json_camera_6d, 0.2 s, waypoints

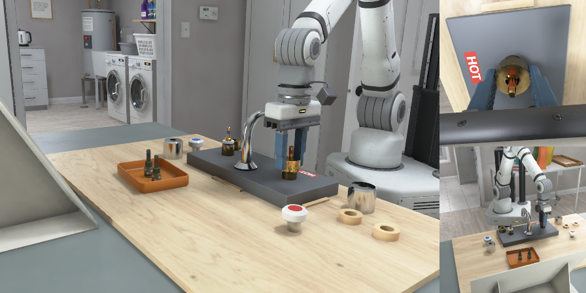R 141 30 842, -2 97 26, -81 13 -57, 39. Camera 1117, 3 -97 -26
{"arm": {"position": [0.141, 0.030, 0.842], "rotation": [0.588, 0.224, -0.777, -0.809, 0.133, -0.573], "gripper": 0.039}}

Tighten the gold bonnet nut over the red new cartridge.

{"arm": {"position": [0.142, 0.031, 0.839], "rotation": [0.131, 0.258, -0.957, -0.991, 0.012, -0.132], "gripper": 0.029}}
